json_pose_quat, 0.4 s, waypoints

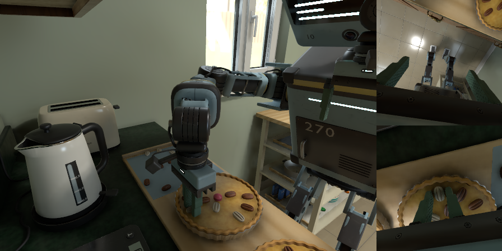R 625 -116 51, 0 -1 -100, -12 -99 1, 25. L 339 82 251, 0 0 -100, 0 -100 0, 110. Base. Camera 875 185 413, -58 -73 -37, -78 63 -1
{"right": {"position": [0.625, -0.116, 0.051], "rotation": [0.005, 0.998, -0.063, -0.002], "gripper": 0.025}, "left": {"position": [0.339, 0.082, 0.251], "rotation": [0.000, 1.000, 0.000, 0.001], "gripper": 0.110}, "base": [0.000, 0.000, 0.000]}

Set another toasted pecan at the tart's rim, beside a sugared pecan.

{"right": {"position": [0.622, -0.138, 0.076], "rotation": [0.005, 0.998, -0.056, -0.001]}}
